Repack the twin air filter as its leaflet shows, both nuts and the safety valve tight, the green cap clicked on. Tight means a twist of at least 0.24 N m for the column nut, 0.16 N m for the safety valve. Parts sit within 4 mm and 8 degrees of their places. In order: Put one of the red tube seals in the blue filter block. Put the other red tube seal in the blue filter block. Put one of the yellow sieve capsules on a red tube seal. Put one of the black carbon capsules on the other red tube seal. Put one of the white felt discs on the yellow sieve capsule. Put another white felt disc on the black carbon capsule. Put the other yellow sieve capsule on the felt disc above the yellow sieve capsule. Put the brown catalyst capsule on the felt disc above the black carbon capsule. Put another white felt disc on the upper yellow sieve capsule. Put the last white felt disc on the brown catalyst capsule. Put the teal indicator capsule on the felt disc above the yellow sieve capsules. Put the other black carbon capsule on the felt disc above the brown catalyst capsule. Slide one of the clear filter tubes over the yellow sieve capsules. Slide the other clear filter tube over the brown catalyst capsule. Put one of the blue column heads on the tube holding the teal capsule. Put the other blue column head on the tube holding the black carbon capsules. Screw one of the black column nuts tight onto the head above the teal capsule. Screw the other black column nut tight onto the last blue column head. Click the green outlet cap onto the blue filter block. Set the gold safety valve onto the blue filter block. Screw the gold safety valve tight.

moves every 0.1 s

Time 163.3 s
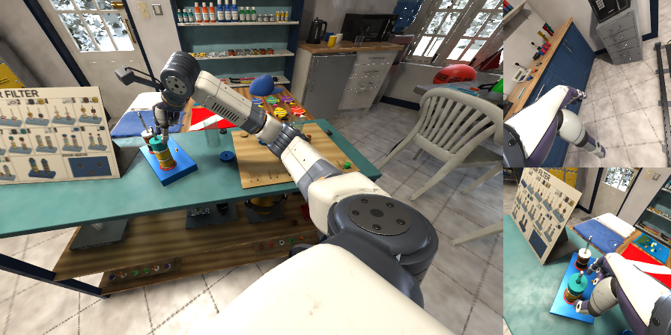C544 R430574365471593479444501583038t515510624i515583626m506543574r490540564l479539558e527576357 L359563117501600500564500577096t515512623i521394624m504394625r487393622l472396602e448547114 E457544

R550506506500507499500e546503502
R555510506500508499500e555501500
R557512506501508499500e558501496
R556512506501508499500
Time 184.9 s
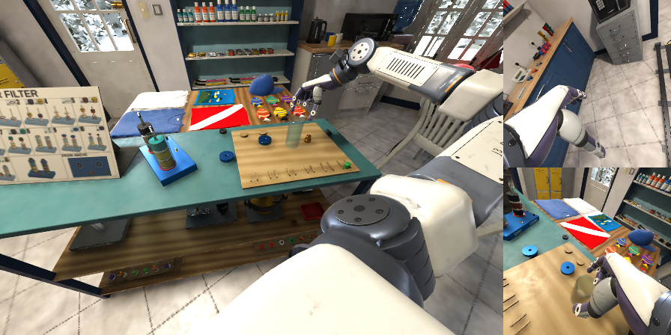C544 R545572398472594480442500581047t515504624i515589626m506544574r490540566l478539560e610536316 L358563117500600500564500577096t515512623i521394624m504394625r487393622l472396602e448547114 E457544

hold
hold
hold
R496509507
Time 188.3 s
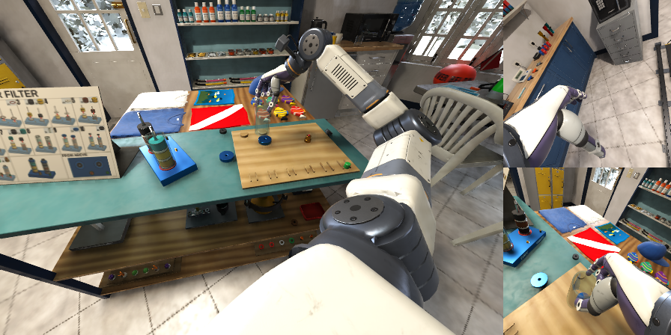C544 R508564399472594480442500582034t515513624i515580625m506545563r490542556l478541551e589562343 L358563117500600500564500577096t515512623i521394624m504394625r487393622l472396602e448547114 E457544

R445481494
R445481493
R445481493
R447482493
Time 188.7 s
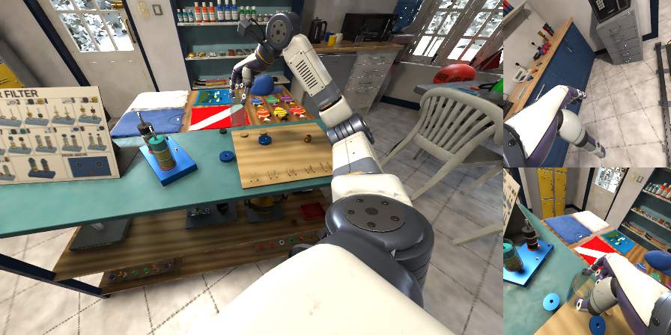C544 R486557397472594480442500582034t515513624i515580625m506545563r490543556l478542550e566568355 L359563117501600500564500577096t515512623i521394624m504394625r487393622l472396602e448547114 E457544

R446482494
R446482494
R446483493
R446482493
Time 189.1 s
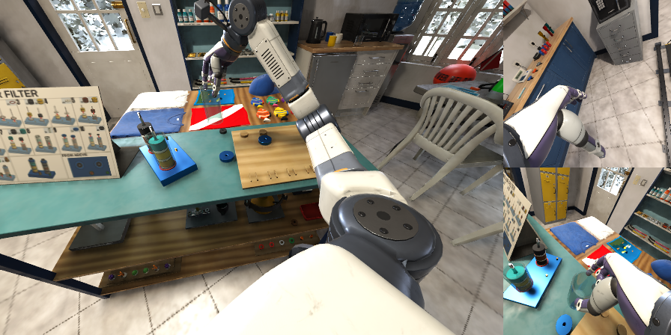C544 R464550394472594480442500582034t515513624i515580625m506545563r490543556l478542550e544564360 L358563117501600500564500577096t515512623i521394624m504394625r487393622l472396602e448547114 E457544

R446482494
R447483494
R446483494
R446483494
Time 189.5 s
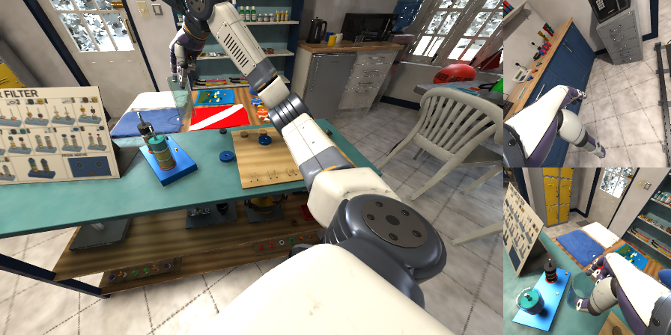C544 R441543391472594480442500581034t515513624i515580625m506545563r490543556l478542550e524556359 L358563117500600500564500577096t515512623i521394624m504394625r487393622l472396602e448547114 E457544

R447484493
R446486493
R445490494
R446494494
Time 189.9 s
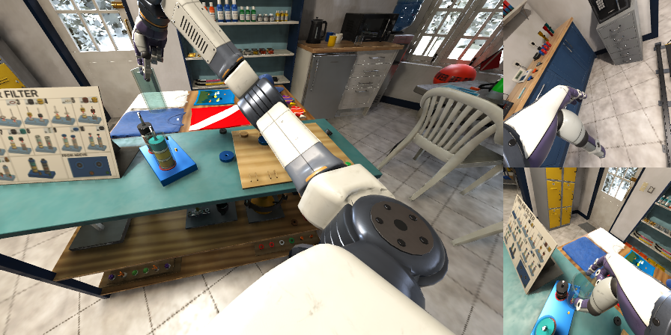C544 R422537389473594480442501581034t515513624i515580625m506545563r490543556l478542550e504546353 L358563117500600500564500577096t515512623i521394624m504394625r487393622l472396602e448547114 E457544

R456498495
R468500497
R484501499500501501500
R495500500
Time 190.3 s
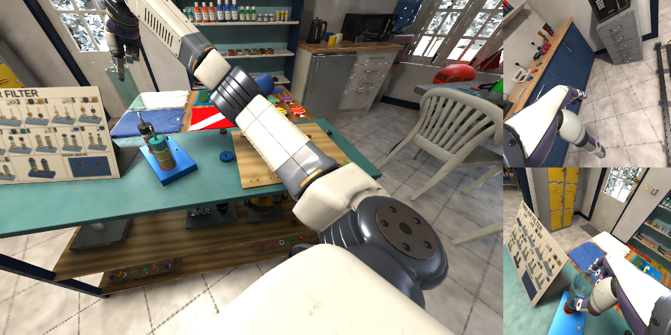C544 R405537387472594480442500582034t515513624i515580625m506545563r490543556l478542550e493539346 L359563117501600500564500577096t515512623i521394624m504394625r487393622l472396602e448547114 E457544

hold
hold
hold
R500510499
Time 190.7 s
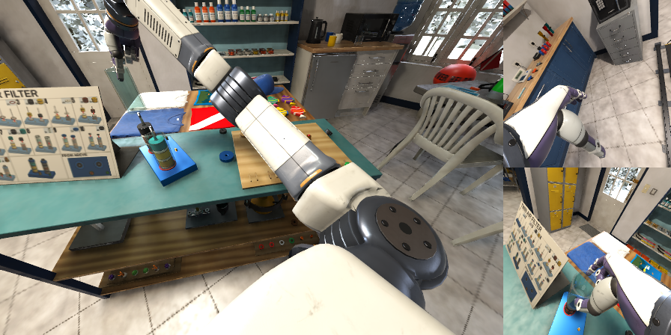C544 R405537387472594480442500582034t515513624i515580625m506545563r490543556l478542550e493539346 L358563117500600500564500577096t515512623i521394624m504394625r487393622l472396602e448547114 E457544

R501520498e508517509
R501525499e510519510
R501524500
R500521500
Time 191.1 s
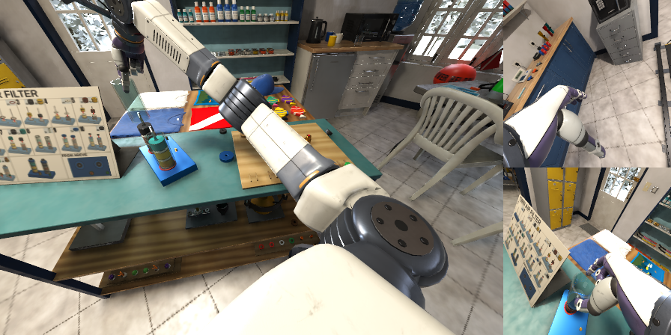C544 R405546387472594480443500582034t515513624i515580625m506545563r490543556l478542550e497547349 L358563117500600500564500577096t515512623i521394624m504394625r487393622l472396602e448547114 E457544

R500519499
R500523500
R500529500
R500532501
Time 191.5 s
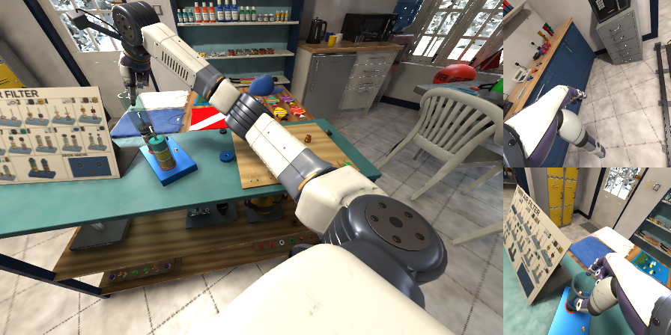C544 R405556387472594480443500582034t515513624i515580625m506545563r490543556l478542550e499555351 L358563117500600500564500577096t515512623i521394624m504394625r487393622l472396602e448547114 E457544

R500532500
R500532500
R501531499
R500526500
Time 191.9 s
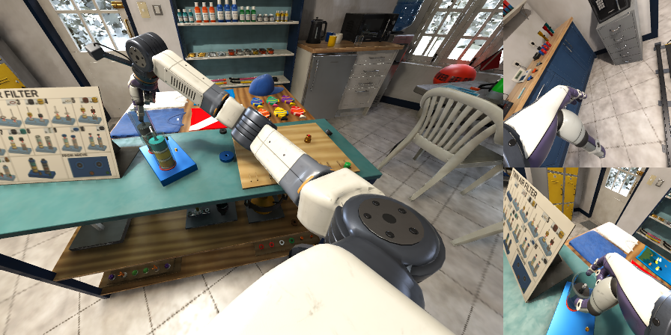C544 R405569387472594480442500582034t515513624i515580625m506545563r490543556l478542550e502564352 L359563117500600500564500577096t515512623i521394624m504394625r487393622l472396602e448547114 E457544

R500521500
R500516500t500515498
R500511500
R500506500
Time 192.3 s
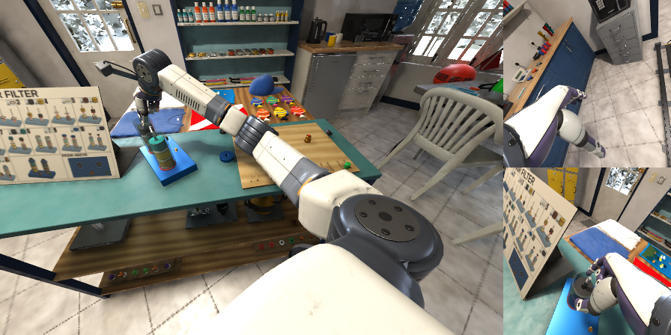C544 R405576387472594480443500582034t515513624i515580625m506545563r490543556l478542550e503569352 L358563117500600500564500577096t515512623i521394624m504394625r487393622l472396602e448547114 E457544

hold
hold
R500500499t500512499i501489499
Rt500504500i500496500
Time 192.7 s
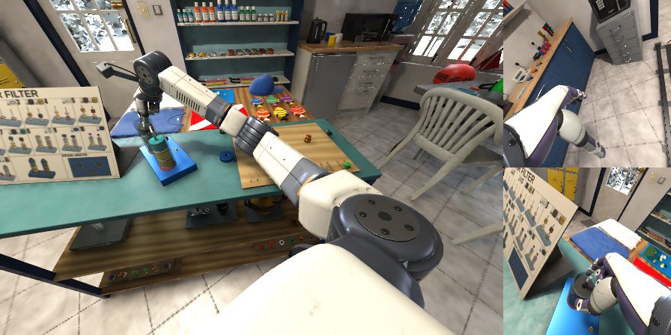C544 R405577387472594480443500582034t514513625i515581625m506545563r490543556l478542550e503569352 L358563117500600500564500577096t515512623i521394624m504394625r487393622l472396602e448547114 E457544

R501500500t500499500i500501500
Rt500497500i500503500
Rt500495500i500505500
Rt500493500i500507500m500499505r500498504l500498504
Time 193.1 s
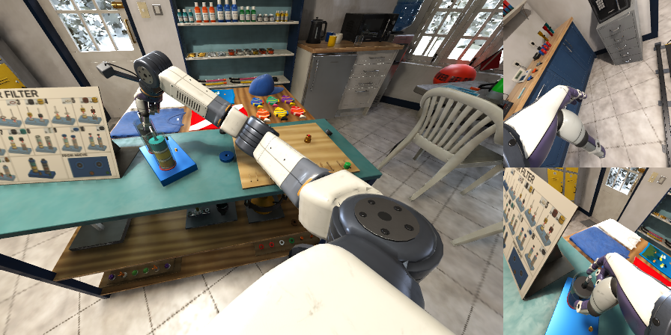C544 R405577387472594480443500582041t514509625i515585625m506545563r490543556l478542551e504569352 L358563117500600500564500577096t515512623i521394624m504394625r487393622l472396602e448547114 E457544

Rt501495500i501504500m500499506l500499503
Rm500500506r500498507l501498505
R500499500m500500506r500499504l501499502
R500491500m500500505r500500504l500500502
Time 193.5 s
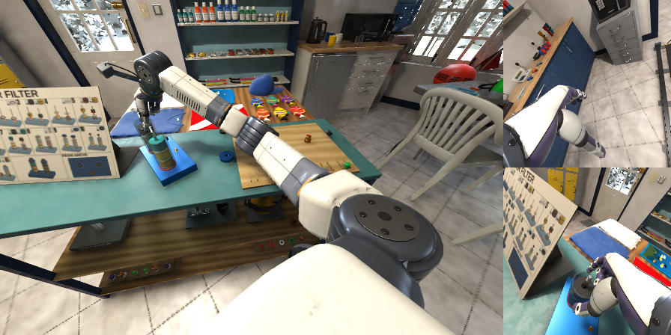C544 R405576387472594480443500582046t515505625i516588625m506544571r490541563l478540556e504569352 L358563117500600500564500577096t515512623i521394624m504394625r487393622l472396602e448547114 E457544

R501481501r500500502l500500502
R507476505m500500502r500500502
R516479509r500500502e508486506
R531489511l500500502
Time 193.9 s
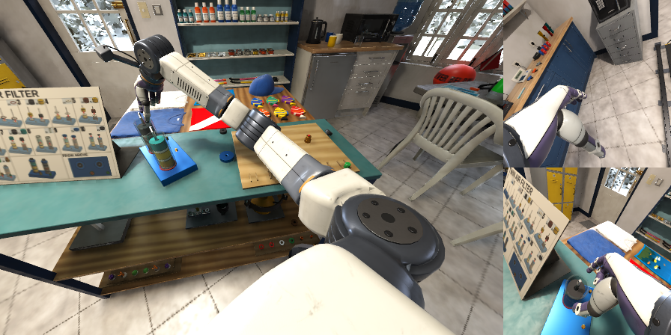C544 R410568389472594480443500582046t515505625i516588625m506544574r490541565l478539558e504565353 L359563117501600500564500577096t515512623i521394624m504394625r487393622l472396602e448547114 E457544

R543502508500500499500
R551515500l501500501
R552522492501500499500l501500501
R552526488501499498500r500499500
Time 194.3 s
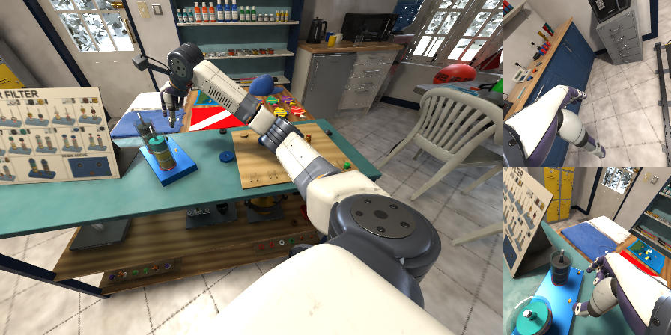C544 R427573389473594481443500582046t515505625i516588625m506544574r490541566l479539559e522572357 L358563117500600500564500577096t515512623i521394624m504394625r487393622l472396602e448547114 E457544

R551526487
R551527486500500498500e557517498
R551527486500500498500e559512495
R551526487500499498500
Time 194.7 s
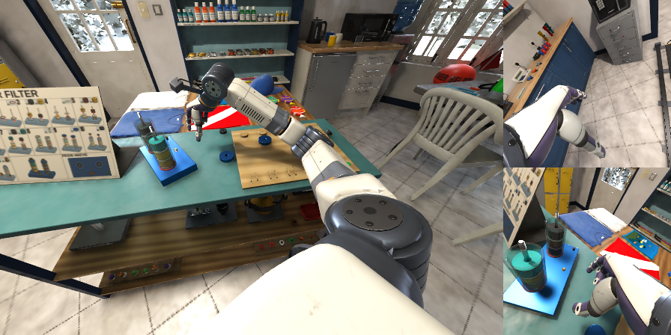C544 R451585383475595483443500582046t515505625i516588625m506544574r490540566l479539560e545579357 L358563117500600500564500577096t515512623i521394624m504394625r487393622l472396602e448547114 E457544

R552526487
R551527487501500498500
R549526487
R539520489
